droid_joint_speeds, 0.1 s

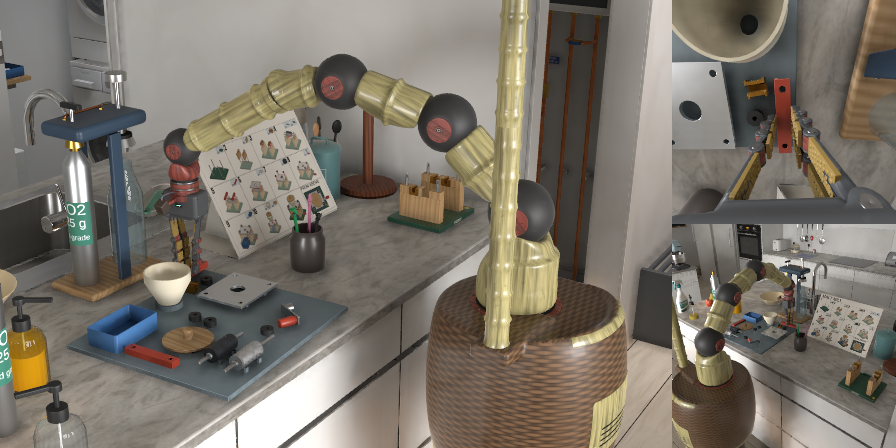R joints -14 43 20 57 0 59 96, 762 187 50, 0 0 -100, 99 14 0, 21. Torso joints 254. Base. Camera -794 1714 990, 56 -75 -36, -80 -60 0

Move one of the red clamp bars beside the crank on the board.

[0.00, 0.00, 0.00, 0.00, 0.00, 0.00, 0.00, 0.91, 0.000, 0.000, 0.000, 0.00]
